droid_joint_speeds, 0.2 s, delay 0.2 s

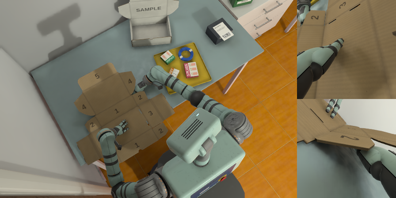R joints 59 10 -17 45 104 -82 -56, 589 7 751, 2 35 -93, 4 93 35, 26, tips 50 86 63, 23 120 81, 4 129 86. L joints 21 26 -1 118 92 -127 15, 422 225 786, -10 17 -98, -52 83 20, 27, tips 46 -87 63, 22 -121 81, 4 -132 82. Torso joints 194. Base. Camera 46 227 2256, 30 -17 -94, -55 -84 -2

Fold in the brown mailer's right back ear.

[-0.32, 0.30, -0.01, 0.60, -0.02, -0.09, 0.37, 0.69, -0.013, 0.006, 0.002, 0.000, 0.000, 0.000, 0.000, 0.000, 0.000, 0.00, 0.00, 0.00, 0.00, 0.00, 0.00, 0.00, 0.86, 0.000, 0.000, 0.000, 0.000, 0.000, 0.000, 0.002, 0.008, 0.003, 0.000, 0.000, 0.000, 0.00]
